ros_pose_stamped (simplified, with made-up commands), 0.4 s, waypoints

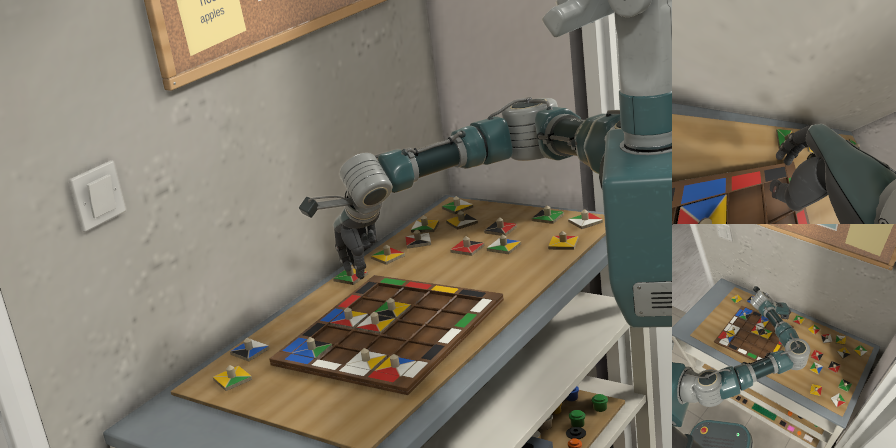R 584 -339 906, -1 1 -100, 55 -84 -1, 28, tips 15 25 124, 24 68 125, 6 68 125, -10 42 64, -22 40 58. Base. Camera 43 1323 1691, 30 -88 -37, -95 -26 -16
pose: {position: {x: 0.5839, y: -0.3387, z: 0.9056}, orientation: {x: -0.958, y: -0.285, z: 0.001, w: 0.005}}
gripper: {position: 0.0279}
thumb: {thumb_x: 0.0150, thumb_y: 0.0250, thumb_z: 0.1239}
index: {index_x: 0.0241, index_y: 0.0677, index_z: 0.1252}
middle: {middle_x: 0.0064, middle_y: 0.0680, middle_z: 0.1250}
ring: {ring_x: -0.0097, ring_y: 0.0417, ring_z: 0.0638}
little: {little_x: -0.0218, little_y: 0.0399, little_z: 0.0583}
base: {forward: 0.0000, left: 0.0000, turn_left: 0.000}

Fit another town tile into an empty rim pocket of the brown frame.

pose: {position: {x: 0.6272, y: -0.4305, z: 0.8942}, orientation: {x: -0.984, y: -0.176, z: -0.001, w: 0.002}}
gripper: {position: 0.0278}
thumb: {thumb_x: 0.0151, thumb_y: 0.0251, thumb_z: 0.1239}
index: {index_x: 0.0240, index_y: 0.0678, index_z: 0.1252}
middle: {middle_x: 0.0067, middle_y: 0.0679, middle_z: 0.1249}
ring: {ring_x: -0.0097, ring_y: 0.0400, ring_z: 0.0659}
little: {little_x: -0.0207, little_y: 0.0389, little_z: 0.0596}
base: {forward: -0.0002, left: 0.0000, turn_left: 0.000}
